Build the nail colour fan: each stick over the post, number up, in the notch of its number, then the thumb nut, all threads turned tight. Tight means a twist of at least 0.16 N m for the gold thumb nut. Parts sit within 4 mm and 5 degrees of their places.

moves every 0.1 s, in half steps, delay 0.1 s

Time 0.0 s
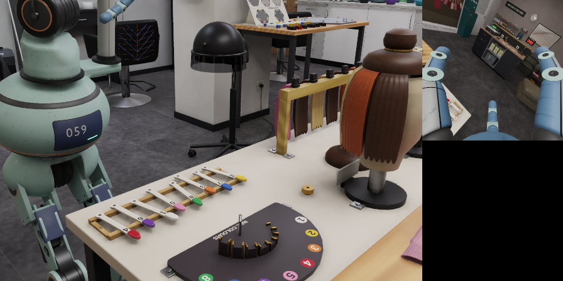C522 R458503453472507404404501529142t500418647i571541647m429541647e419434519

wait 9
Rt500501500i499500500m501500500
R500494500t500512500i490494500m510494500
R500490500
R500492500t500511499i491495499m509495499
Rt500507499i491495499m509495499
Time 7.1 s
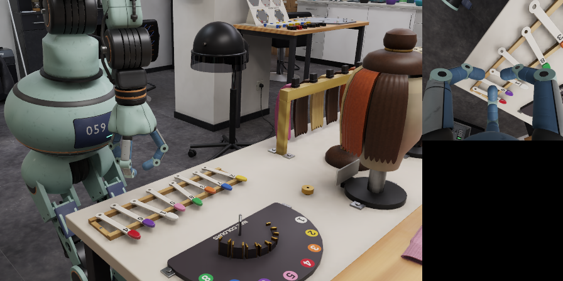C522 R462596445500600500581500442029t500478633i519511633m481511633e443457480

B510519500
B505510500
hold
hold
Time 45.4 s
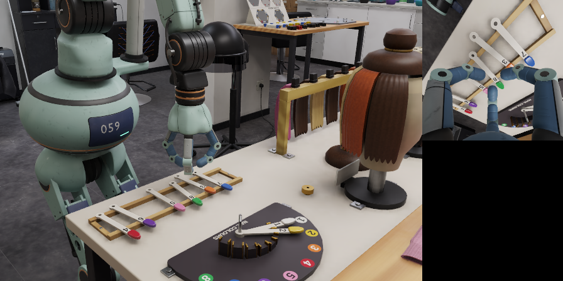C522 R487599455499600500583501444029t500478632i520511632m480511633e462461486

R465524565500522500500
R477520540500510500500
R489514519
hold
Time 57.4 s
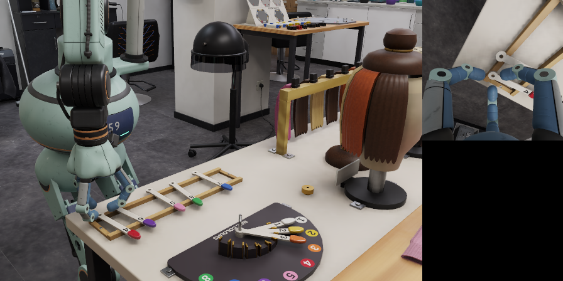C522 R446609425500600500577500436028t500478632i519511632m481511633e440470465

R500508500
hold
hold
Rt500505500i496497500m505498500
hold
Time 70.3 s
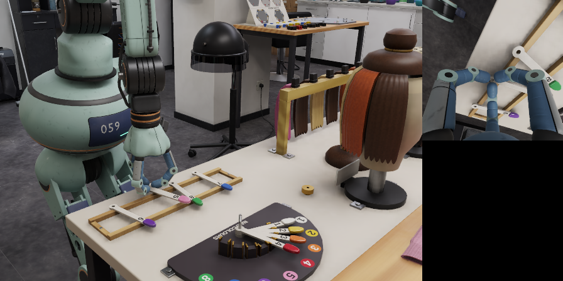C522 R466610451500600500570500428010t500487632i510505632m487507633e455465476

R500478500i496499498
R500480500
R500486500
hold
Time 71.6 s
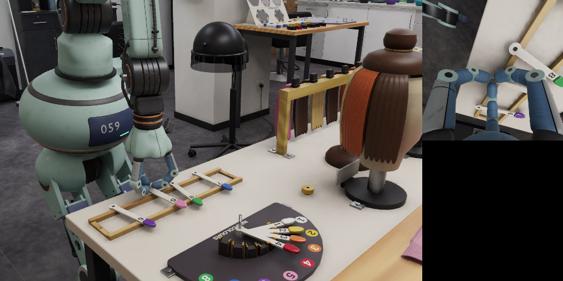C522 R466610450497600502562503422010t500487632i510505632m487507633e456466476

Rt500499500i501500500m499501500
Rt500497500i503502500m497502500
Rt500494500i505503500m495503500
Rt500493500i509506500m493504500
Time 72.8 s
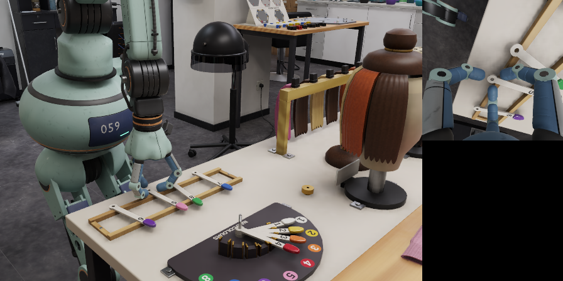C522 R466611450498600502564503423028t500478632i519511632m481511633e456467475

R497502501498484496500
R498502499498490499500
hold
hold
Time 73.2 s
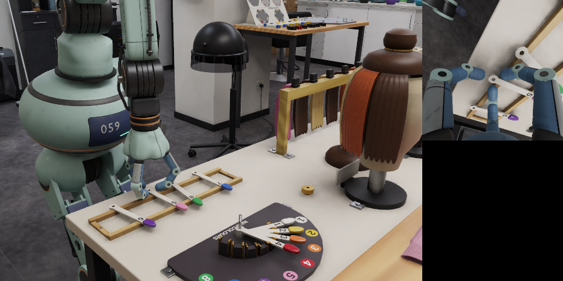C522 R466611450500600500572500431028t500478633i519511632m481511633e455466475

hold
R502500501500496500500
R502500501501494498500t500505500i496498500m504497500
hold
R500500500500498500500t500505500i496498500m504497500
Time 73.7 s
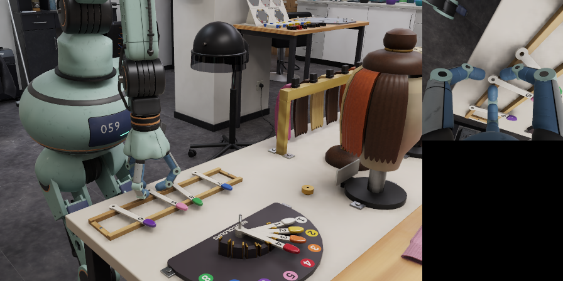C522 R466611450500600500574500432028t500478633i519511632m481511633e455466475

Rt500504500i496498500m505497500
Rt500504500i496498500m505498500
Rt500504500i496498500m505498500
Rt500505500i496498500m505497500
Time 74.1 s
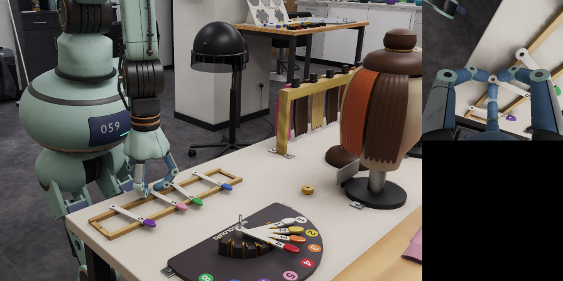C522 R466611450500600500575500433015t500485633i514508633m487507633e455466475

Rt500505499i500500499m500500499
Rt500501498i497499497m503498497
Rt500502497i494497495m506497495
Ri494497497
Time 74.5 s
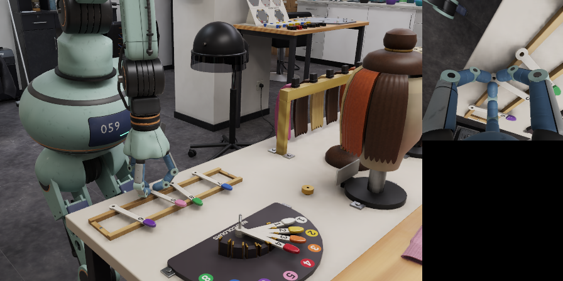C522 R466611450500600500575500433011t500489633i513507633m488507633e455466475

hold
hold
R500494500i495498497
R500486500m506498496
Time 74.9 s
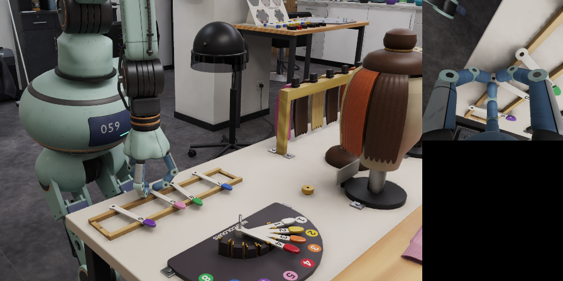C522 R466611450500600500575500433011t500488632i513507632m488506633e455466475

R500480500
R500478500
R500478500
R501480498
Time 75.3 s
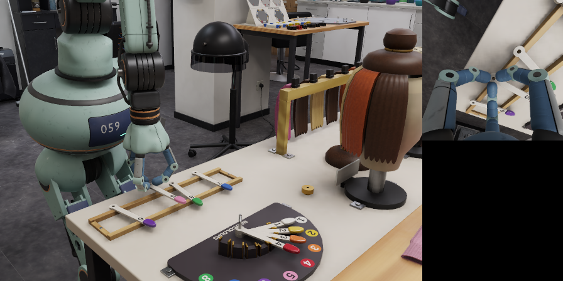C522 R466608450500600500575500433011t500488632i513507633m488506633e454463477

R501488498
R500496500
Rt500502499i494499497m506499497
hold
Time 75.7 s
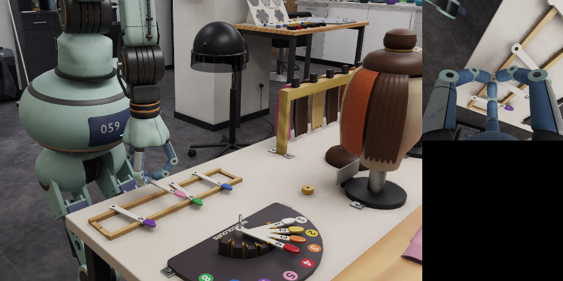C522 R466605450500600500575500433011t500488632i513507633m488506633e453461479

R501498498
R509486492
R519474483500502500500
R537464468502506501500t500501499m507499496
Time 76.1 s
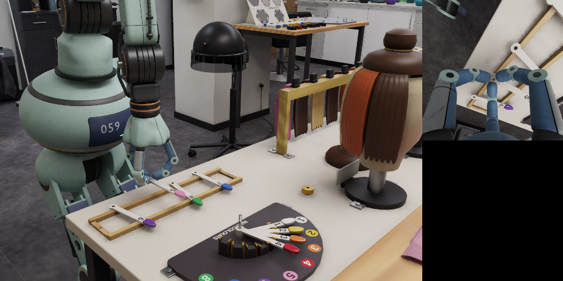C522 R467603450500600500575500433011t500488632i513507633m488506633e453461480

R556460451502508501500
R571464437502510501500
R579474432502510501500
R580484431502510501500
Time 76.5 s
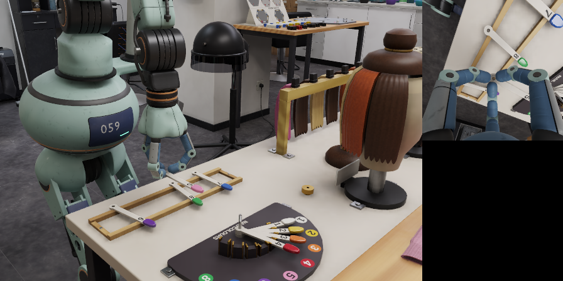C522 R478595440499600501571501429011t500488632i513507633m488506633e455461481

R581490429502510501500
R581496429502510501500
R581502429502510501500
R579506432500510500500
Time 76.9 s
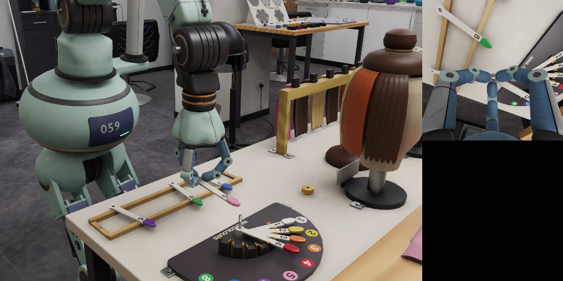C522 R493592427498600503566503425011t500488632i513507633m488506633e462471475

R574512436500510500500
R553512452
R533512471498502499500
R516506484
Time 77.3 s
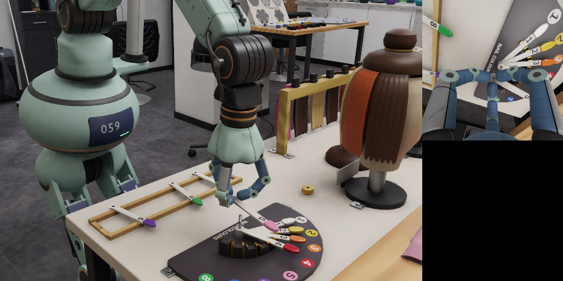C522 R510595412497600505560506420011t500488632i513507633m488506633e468487469

R506502494
hold
hold
R500514500
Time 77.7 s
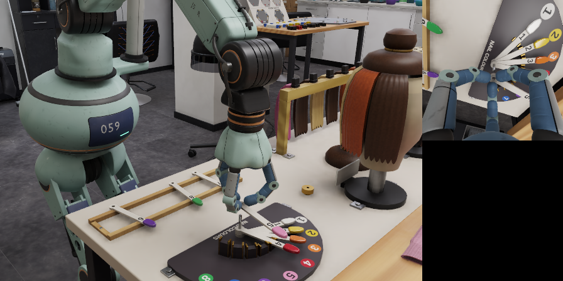C522 R512595410497600504560505420011t500488632i513507633m488506633e469490468

R500528500
R500526500
R500512500
R500506500
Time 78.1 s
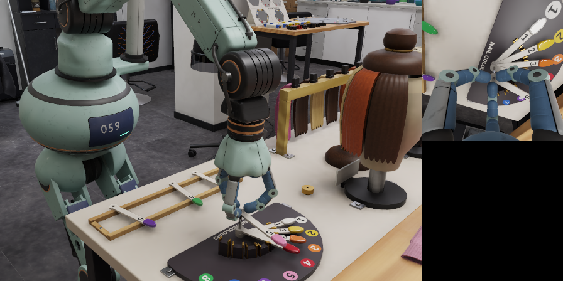C522 R512599410497600504560505420011t500488632i513507633m488506633e470493468

R500504500
R500504500
R500504500
R500504500
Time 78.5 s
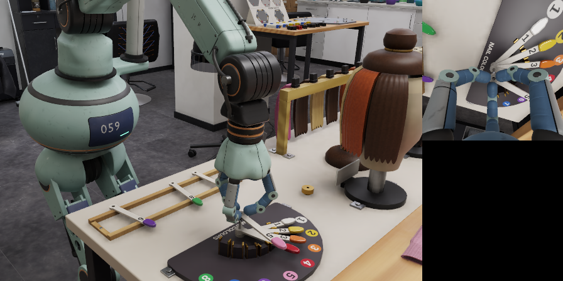C522 R512600410497600504560505420011t500488632i513507633m488506633e470493467

hold
hold
R500512500i493499496
R500522500t500501500
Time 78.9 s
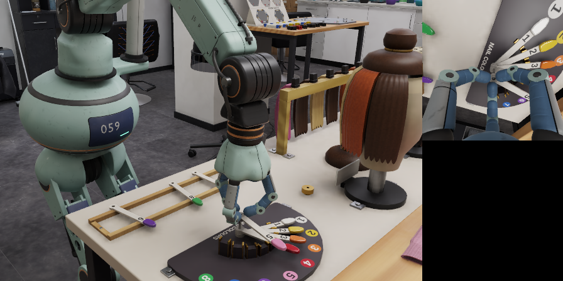C522 R512601410497600504560505420011t500488632i513507633m488506633e470494467

R500524500
R500520500
R500518500
R501512498t500500499
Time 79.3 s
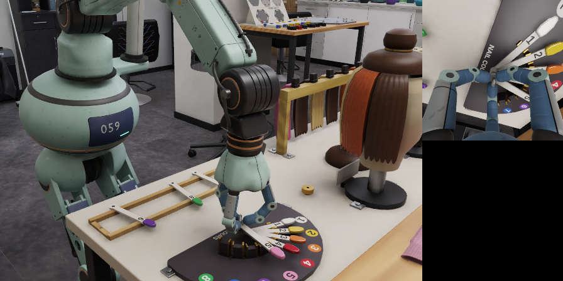C522 R512606410497600504560505420011t500488633i513507632m488506633e471497467

R500506500
hold
Rt500502498i495498497m506498496
hold
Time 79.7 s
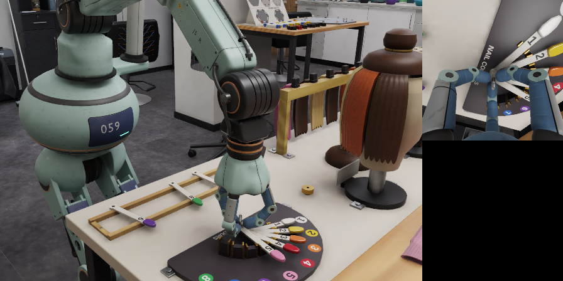C522 R512607410497600504560505420011t500488632i513507632m488506633e471498466

Rt500502499i496498498m504498498
Rt500501499i499500499m501499499
Rt500499500i501501500m499501500
Rt500497500i503502500m497502500
Rt500494500i505503500m495503500
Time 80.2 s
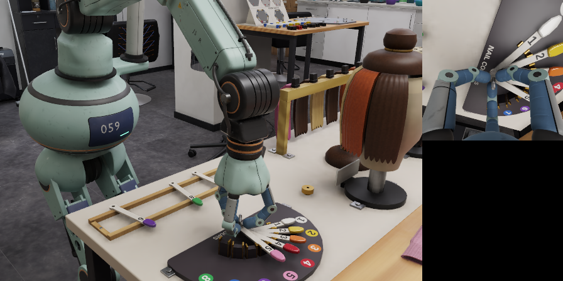C522 R512607410497600504560505420011t500487632i513507632m488506633e471498466

Rt500492500i505504500m493504500
Rm495504500
hold
Rt500498501
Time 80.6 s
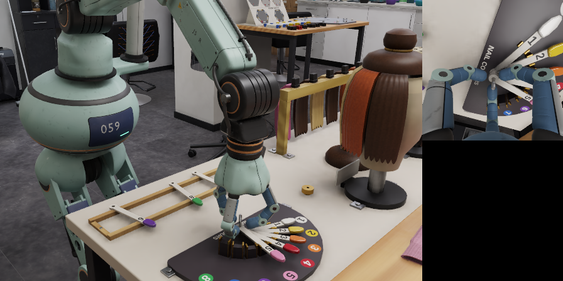C522 R512607410497600504560505420023t500481632i518510632m483509633e471498466

Rt500499501
R500498500
R500484500
R497468501
R476458509
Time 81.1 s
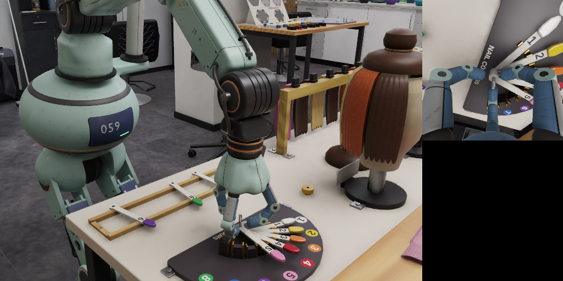C522 R512606410497600504560505420028t500478633i519511632m481511633e471497466

R450456519500496500500
R424466528498492499500
R408482535498490499500
R402492538500488500500
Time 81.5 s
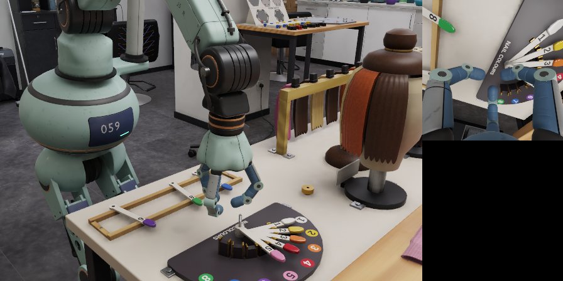C522 R502597414498600503562503422028t500478633i519511632m481511633e465483469

R399496539500486500500
R399502539498486499500
R401506540498486499500
R402508538500486500500
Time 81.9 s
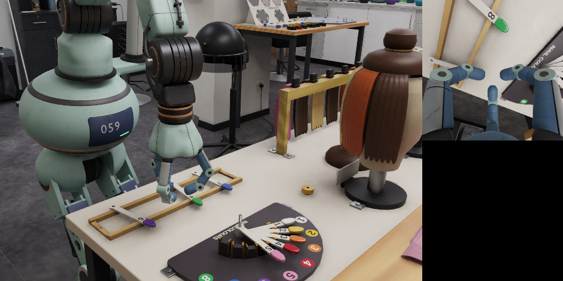C522 R483597421499600502569502427028t500478633i519511632m481511633e455470472

R405512537500488500500
R407520536500490500500
R419524532500490500500
R441522521
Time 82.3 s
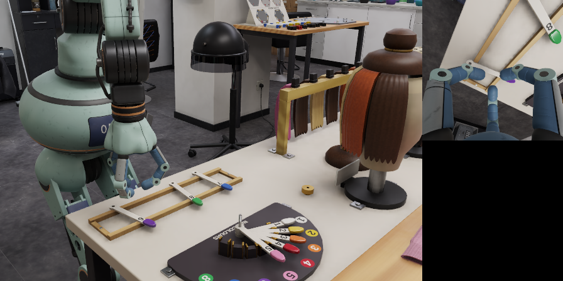C522 R462599429500600500575500434028t500478633i519511632m481511633e447463473

R464518514500498500500
R483512506
hold
R500500500
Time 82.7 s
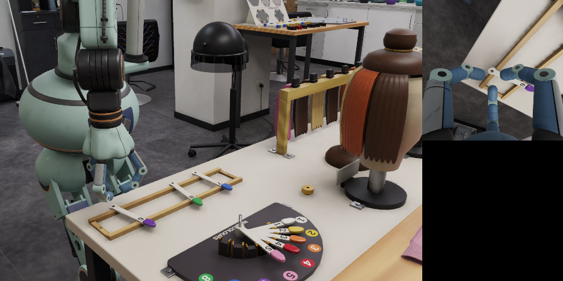C522 R451604434501600500578500437028t500478633i519511632m481511633e443464471

hold
R500502500
R499512497500496500500
R499522497500494500500
R499526497
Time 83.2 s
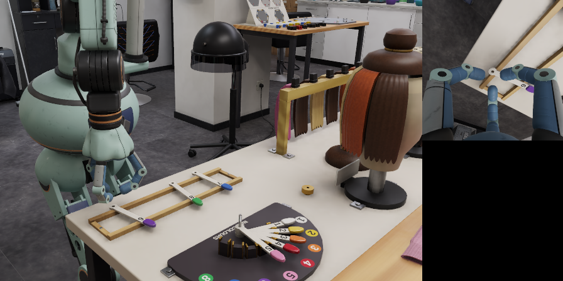C522 R450605433500600500579500438028t500478633i519511632m481511633e443465471

R498526499500498500500
R500520500
R500514500
R500508500
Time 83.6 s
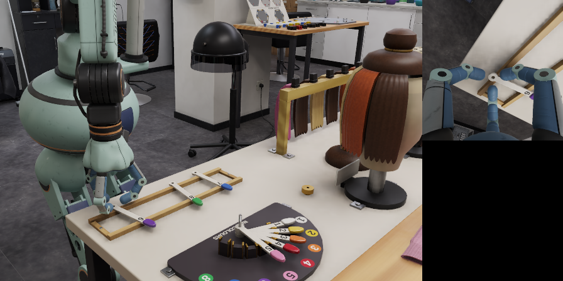C522 R450610433500600500580500440028t500478633i519511632m481511633e444468468

hold
hold
Rt500505500i496498500m504497500
hold
Rt500505500i496498500m504497500
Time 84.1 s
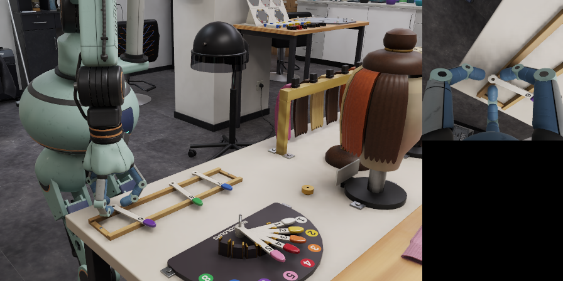C522 R450611433500600500580500440027t500479633i518511632m481511633e444469467

Rt500504500i496498500m505498500
Rt500504500i496498500m505498500
Rt500504500i496498500m505498500
Rt500504500i496497500m505497500
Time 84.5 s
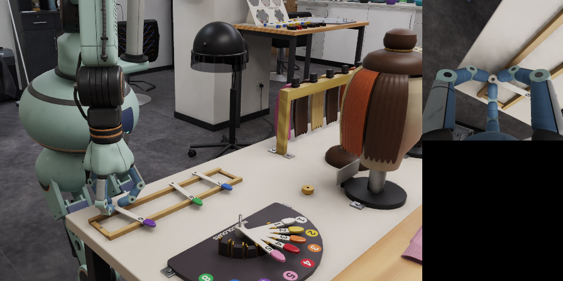C522 R450611433500600500580500440015t500485633i513508632m487508633e444469467

Rt500504500i500500499m500500499
Rt500501498i497498497m504498497
Rt500502497i494497495m506497495
hold
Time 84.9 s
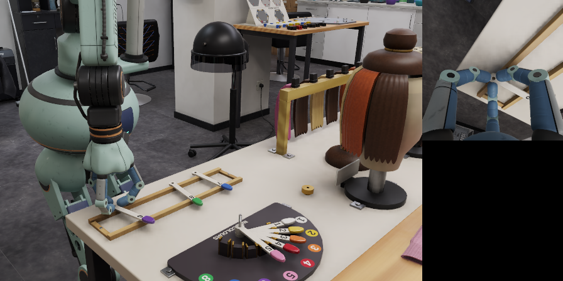C522 R450611433500600500580500440012t500488633i513507633m488507633e444469467

Ri494498497
hold
hold
R500494500
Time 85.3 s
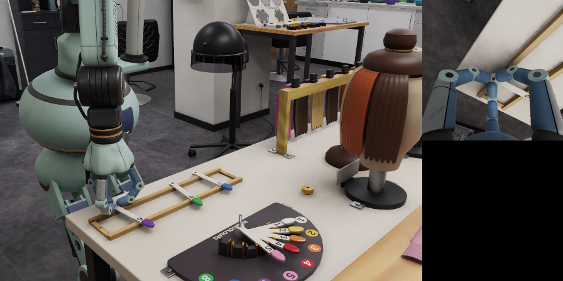C522 R450611433500600500580500440011t500488632i513507632m488506633e444469467

R500486500
R500480500
R500478500
R500478500
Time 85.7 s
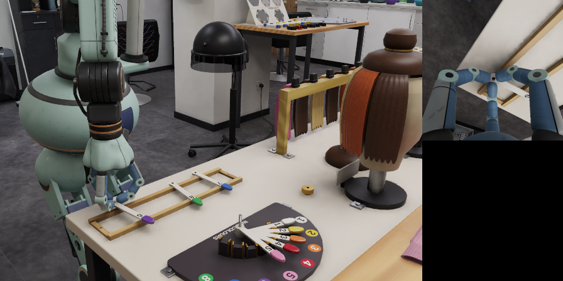C522 R450608433500600500580500440011t500488632i513507632m488506633e444467468

R500480500
R500486500
hold
hold
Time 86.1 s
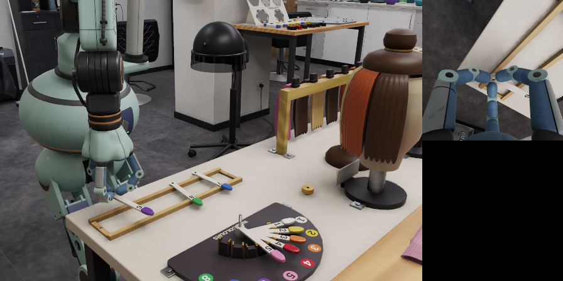C522 R450604433500600500580500440011t500488632i513507632m488506633e443464471

hold
R509490496
R521476491500504500500t500501500i494499497m506499497
R541466485500512500500
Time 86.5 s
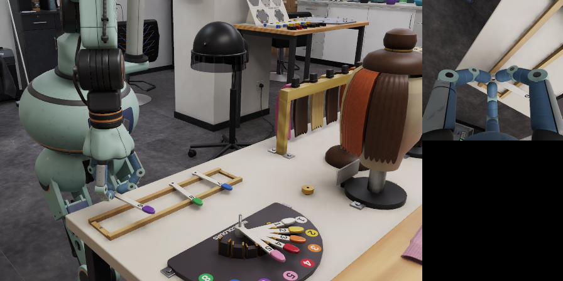C522 R451603433500600500580500440011t500488632i513507632m488506633e443464471

R561462478500520500500
R579466472500524500500m506499496
R589472466502528501500
R592482465502530501500
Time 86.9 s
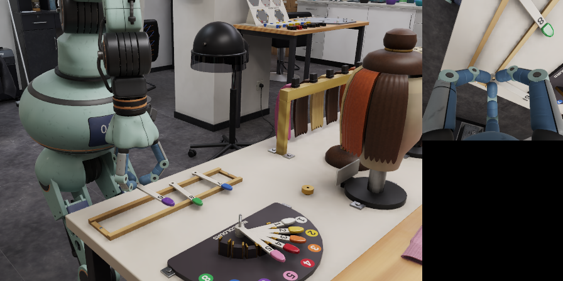C522 R466595427500600500569500428011t500488632i513507632m488506633e447462475

R592488465500530500500
R593492466500532500500
R593496466500532500500
R593500466501530498500
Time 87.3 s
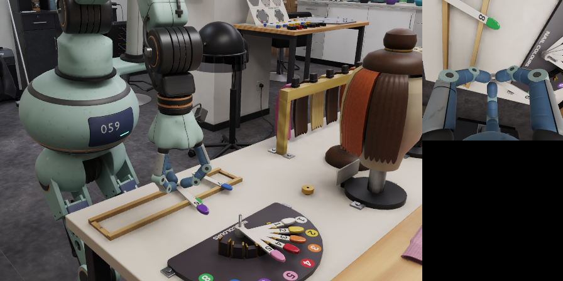C522 R483592421499600501553502415011t500488632i513507632m488506633e456468474

R592504465499528497500
R586508467498526499500
R576512472500520500500
R556514479500512500500
